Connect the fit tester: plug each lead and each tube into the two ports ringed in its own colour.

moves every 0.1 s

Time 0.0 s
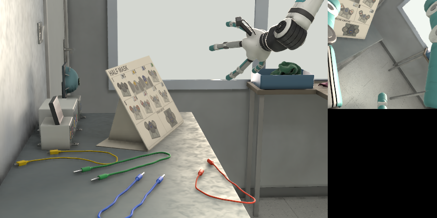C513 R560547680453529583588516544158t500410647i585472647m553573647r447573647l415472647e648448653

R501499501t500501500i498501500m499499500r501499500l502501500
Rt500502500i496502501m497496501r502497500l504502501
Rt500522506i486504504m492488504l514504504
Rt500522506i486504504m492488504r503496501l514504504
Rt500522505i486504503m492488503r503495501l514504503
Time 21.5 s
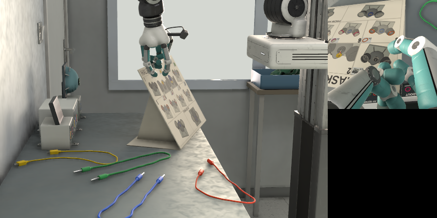C513 R499563680514597520404518479024t500531592i525492647m515521647r503500627l517504609e563437700

R493518451499504502500t500497507
R492519451499503502500
R492518452498503503500
R492518451498503503500t500498508
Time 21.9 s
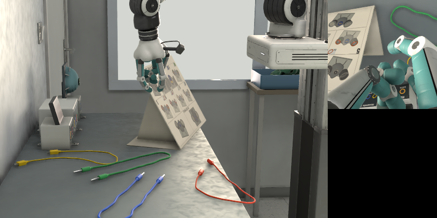C513 R496572658512597519402515484024t500530592i525492647m515521647r503500627l518504609e556446688

R492518451499503502500
R493519451499503502500
R492518451499503503500
R492518451499503503500
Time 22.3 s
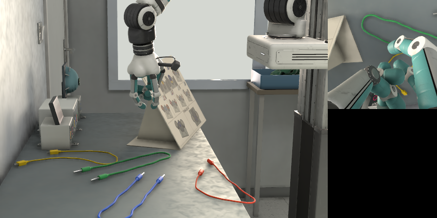C513 R492580636510598518401512488024t500531592i525492647m515521647r504500627l517504609e551458676

R492518451499503503500
R492519451499503502500t500497507
R493518452499503502500
R493517453499502503500
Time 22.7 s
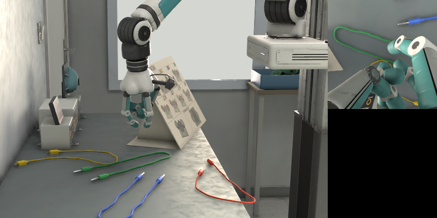C513 R488588614508598518401509493024t500530592i525492647m515521647r504500627l517504609e548475664

R493516456499502503500t500498508
R494514463499502502500t500498508
R495511471499502502500
R497507480
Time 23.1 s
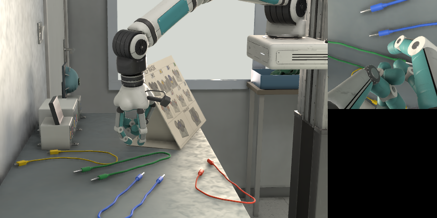C513 R485594599506598517400507495024t500531593i525492647m515521647r504500627l518504608e547495656

R499504488
R500501495
Rt500497507
R501498501
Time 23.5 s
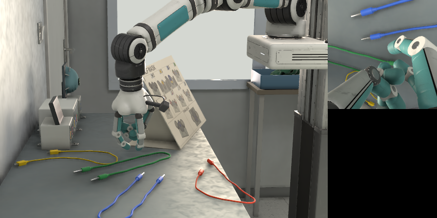C513 R484596594505598517400506496024t500531592i525492647m515521647r504500627l517504609e547501655

Rt500497508
R501499502500501500500
R500504503t500498508
R497509505
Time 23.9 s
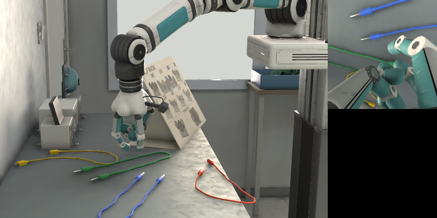C513 R484597594505598517400506497024t500530593i525492647m515521647r504500627l518504608e546502655

R494518507
R492524509500501501500
R491529510
R491527510t500497507
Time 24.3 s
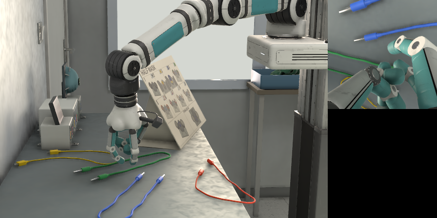C513 R480609597505598517400505498024t500531592i525492647m515521647r504500627l517504609e545511656

R494521508499501500500
R497512506t500497508
R499505504
hold
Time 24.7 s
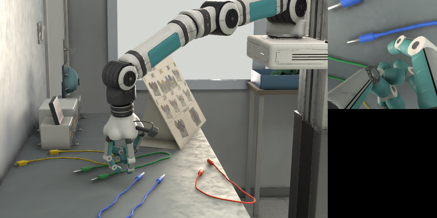C513 R478614599505599516400505499024t500530593i525492647m515521647r504500627l518504609e543519657

hold
hold
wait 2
R502497502t500497507
hold
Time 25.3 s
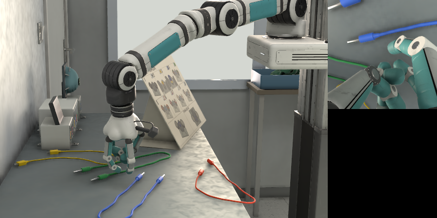C513 R478614599505599516400505499024t500530592i525492647m515521647r504500627l518504609e543519657

Rt500498508
hold
Rt500498508
hold
R505501503
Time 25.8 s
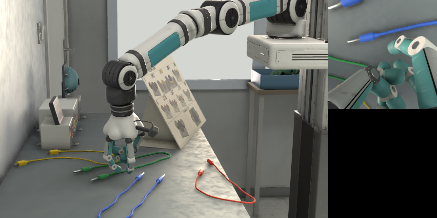C513 R478614599505599516400505499024t500531593i525492647m515521647r504500627l517504608e543518657

R509504504r503492491
R513507505
R515508505
R513508505501500500500
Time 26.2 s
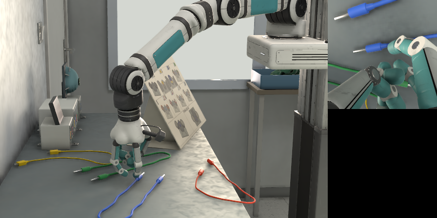C513 R483618600505599516400505499024t500531592i525492647m515521647r504499627l518504609e544511656

R511507504
R508506503
R505505502
R503506502r503491491
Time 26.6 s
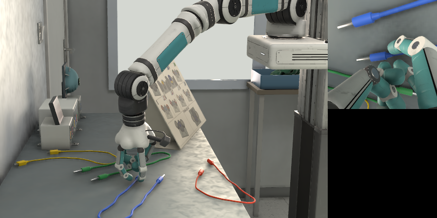C513 R486621601505598517400505499025t500531593i525492647m515521647r504499627l518504608e545510656

R503506502l503503491
R502505501
R502505502m501501500
Rt500497507m503502500
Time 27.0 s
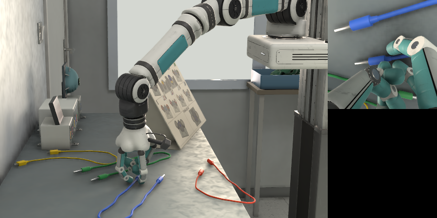C513 R486623601505599517400505499024t500531592i523491646m513521646r504499627l517504609e545512655

R502504503i504501501m506502501
Rt500497508i506502503m508503502
Ri507502503m510504503
Ri507503503m509503503
R502500503
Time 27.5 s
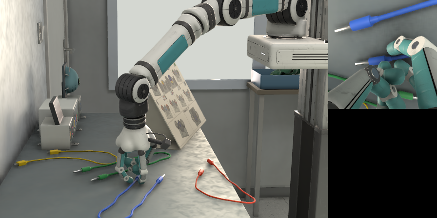C513 R486623601505599516400505499025t500530593i524492646m516521645r505499627l518504608e545512656

R502497503
R502497502i501499501m497501501
Ri499496500m492501501
Rt500497507i496494498m488500499
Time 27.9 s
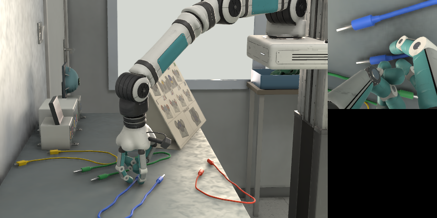C513 R486622601505598517400505499026t500530592i526493647m517522647r504499627l518504609e545510656

R501498502i495494498m489500498
Rt500497508i494501501m495497501
Ri495504500m499493500
Rt500498508i496506500m502492500
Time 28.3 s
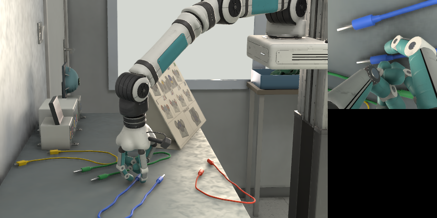C513 R486622601505598517400505499022t500530592i521490647m508520648r505499627l518504608e545511656

Rt500498508i495505500m500491499
Ri495503500m498492499
Ri495502500m497493498
Ri493502498m495493497r503491490
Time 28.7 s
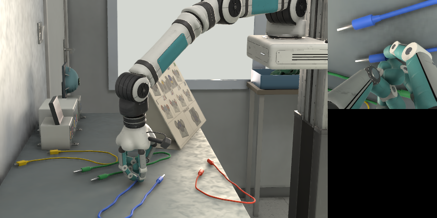C513 R486622601505598517400505499017t500531592i516494647m508511647r505498627l518504608e545511656

Ri493503498m495492496
Rt500497507m495493496
Ri495505499m496492496
Rt500497508i495507499m498490496
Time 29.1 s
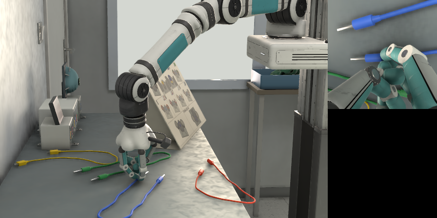C513 R486622601505598517400505499014t500531592i511494646m503508645r505498627l518504608e545511656

Ri495509498m500488495
Rm501486493
Rm500485492
hold
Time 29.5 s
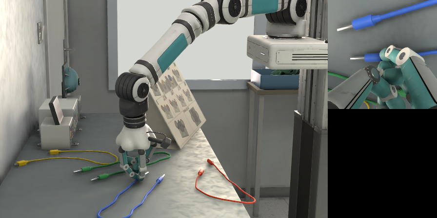C513 R486622601505598517400505499013t500531593i509495647m502508645r505498627l518504608e545511656

R501497501
R501494501
R501492500
R501489499
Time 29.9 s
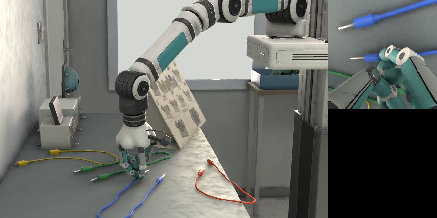C513 R486620601505598517400505499013t500531592i509494647m502507645r505498627l518504609e545509656

R501487499
R500487499
R500490500
hold
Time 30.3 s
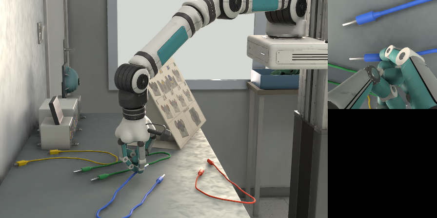C513 R486616600505598517400505499013t500531593i509494647m502507645r505498627l518504608e545507655

hold
hold
hold
R501498501
R501497502
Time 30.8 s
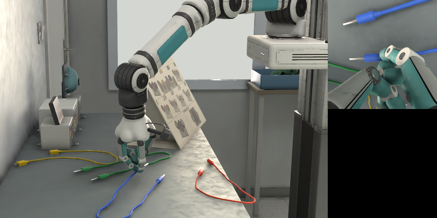C513 R486616600505598517400505499013t500531592i509494647m502507645r505498627l518504608e545507655

R499496505500498500500
R496494511500495500500
R491492518500491500500
R485489525500488500500
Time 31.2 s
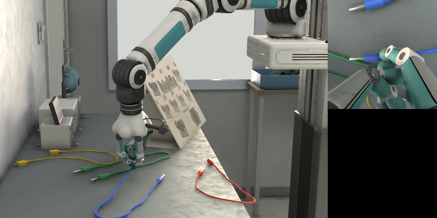C513 R483614604504598518401505491013t500531593i509494647m502507645r505498627l518504608e544503657

R480486534500484500500
R476483542500480500500
R473480547500477500500
R471480550501476500500
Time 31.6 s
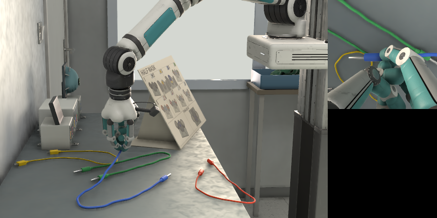C513 R473607621499598518407506464013t500531592i509494647m502507645r505498627l518504608e540490665

R470479551501476500500
R470480550501475500500
R470479550501475500500
R471480551501475500500
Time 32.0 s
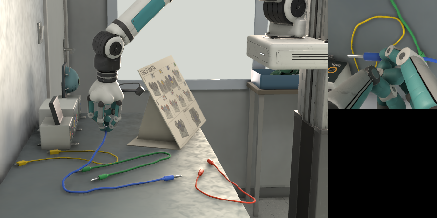C513 R459599642493598517426507433013t500531593i510494647m501507645r505498627l518504608e536480676

R471480552500474501500
R474483554501473501500m499497498
R479489557501473500500
R486497559501473500500
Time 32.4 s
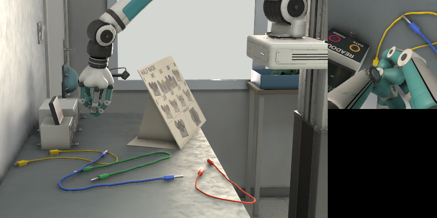C513 R447593665487598514458507410011t500531592i511498648m501504643r505498627l518504608e533472689

R494504561501473500500t500497507
R500510561501474500500
R504514560501474501500t500497508
R506516560501474501500
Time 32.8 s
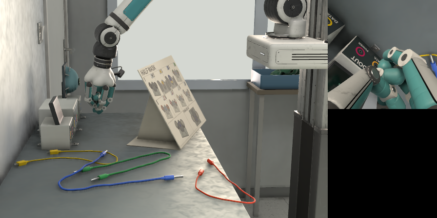C513 R446598694481598507501507400011t500530592i511499648m500504643r505498626l518504608e532467703

R507516560501475500500
R507516560501475500500
R505516556501476501500l503503491
R502517551501478501500
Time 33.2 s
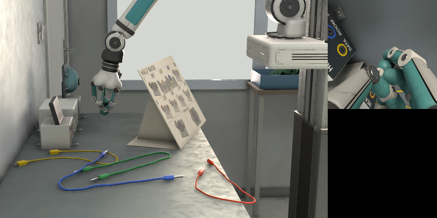C513 R448605718479598501535508407011t500530592i511499648m500504643r505498626l518504608e530467717

R497517539501483501500
R492516527501488501500
R490512515501493500500t500498507
R491508506t500498507
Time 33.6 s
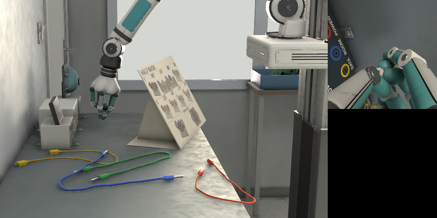C513 R445612728479598499550509414011t500531592i511499648m500504643r505498626l518504608e527474725

R495503501t500497508
R500501500
hold
Rt500498508
hold
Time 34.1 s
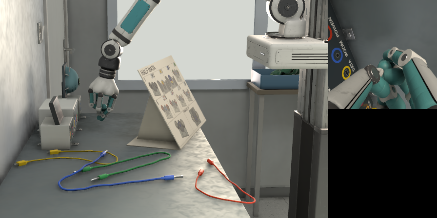C513 R444613728479598499549510414011t500531592i511499648m500504643r505497626l518504608e526476725

hold
R500499500l503503490
Rt500497508l503503490
Rt500497507
R501499500
Rt500497508
hold
Ri505495501m505503501
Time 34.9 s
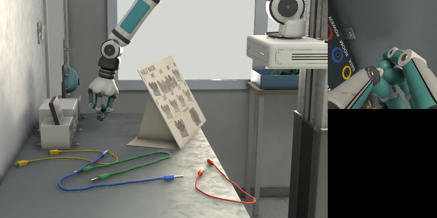C513 R444613728479598499549510414011t500531592i511499648m500504643r505497626l518504608e526476725

hold
Rm505504501
Ri505497500m504504500
Ri506498500m504505501
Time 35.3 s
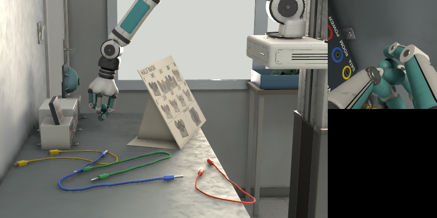C513 R444613728479598499549510414014t500531591i516495649m505507643r505498626l518504608e526476725

Rt500497508m505506502
Ri505499500m505507503
Ri502499499m505507503
Rt500498509m504506502
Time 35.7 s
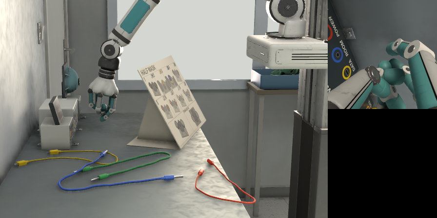C513 R444613728479598499549510414020t500530591i522493648m510514646r505498626l518504608e526476725

Ri500500499
hold
hold
R503495501t500497507
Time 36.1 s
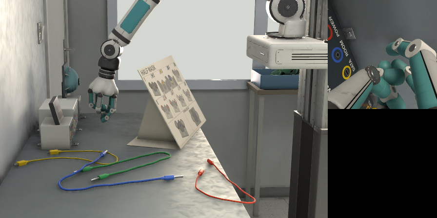C513 R444613728479598499549510414024t500531593i521493647m513518647r505498626l518504607e526476725

R507491500
R511484497500502500500
R513482491500506500500t500497508
R509485480499514500500
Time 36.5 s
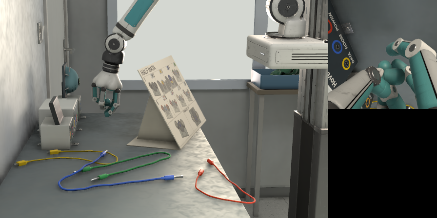C513 R447607727479598500546510412024t500531592i521493647m513518647r505498626l518504608e529469723

R505493469499521500500
R501498463500525499500
R500500461500526499500
R500500461499527500500t500497508
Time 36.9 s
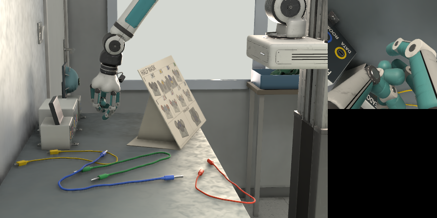C513 R448606710481598507509509401024t500531592i522493647m513518647r505498626l518504607e529469713

R501500462499527500500
R502500462499527500500
R502499461499527500500
R502497461499527500500t500497508
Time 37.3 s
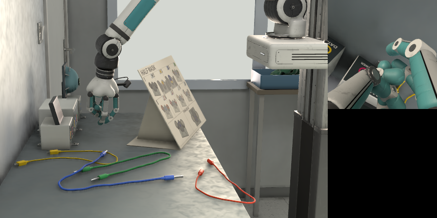C513 R448606693485598513469508405023t500531591i522493647m513518647r505498626l518504608e529472703

R503496462499527500500
R503495462498527500500
R504494462498527500500t500497509
R505493462499527500500
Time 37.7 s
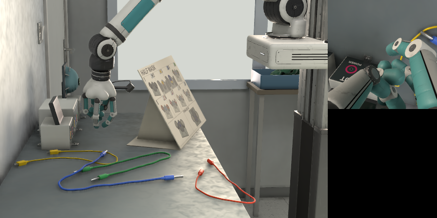C513 R450604676491598517434507425023t500531592i522493647m513518647r505497626l518504607e529477693

R505491461499527500500
R506490461499527500500
R506490462499527501500
R506491464499525501500
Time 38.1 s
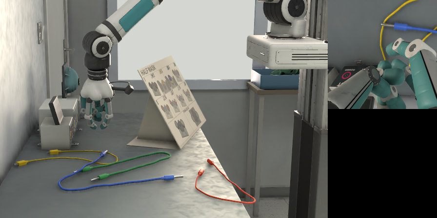C513 R452601661497598518412506452023t500530591i522493647m513518647r505497626l518503608e531481685

R506491465499524500500
R505492470499520500500t500497508
R504494477499516500500
R503495485499511500500
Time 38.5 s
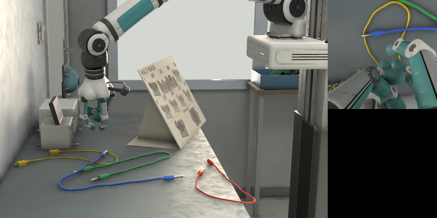C513 R454598647502598518402506481023t500530591i522493647m513518647r505497626l518504608e531487679

R502496491499507500500t500498509
R502498496500504500500
hold
Rt500497508
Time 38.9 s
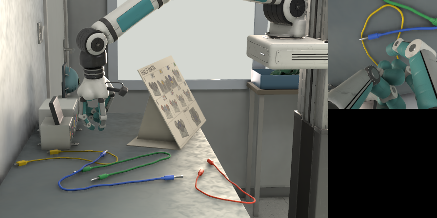C513 R454597644503598517401506488024t500531592i522493647m513518647r505497626l518504607e532489678

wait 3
Rt500497508
R501498502
hold
R501499502
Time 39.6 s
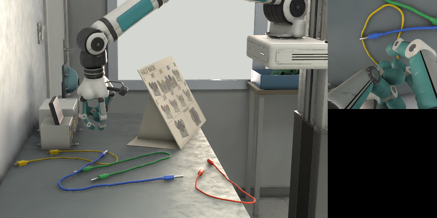C513 R454597645503598517401506488024t500531592i522493647m513518647r506497626l518504607e532488678

hold
hold
R502503503t500497508
R502508505
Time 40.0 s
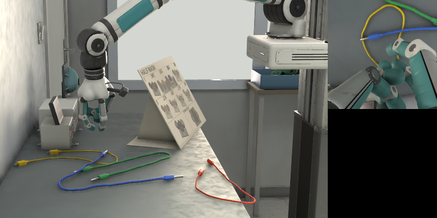C513 R454598645504598517401506488023t500531591i522493647m513518647r505497626l518504608e531489678

R502516508
R503523511t500497508
R504530513
R503532514t500497509
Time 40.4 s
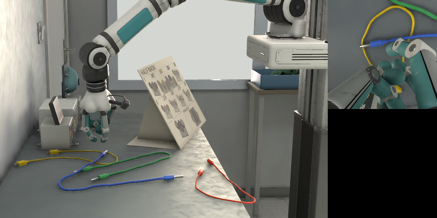C513 R455610649504598517401506488023t500530591i522493647m513518647r506497626l518504608e530493679

R503528512
R503522509
R502517506
R502513505
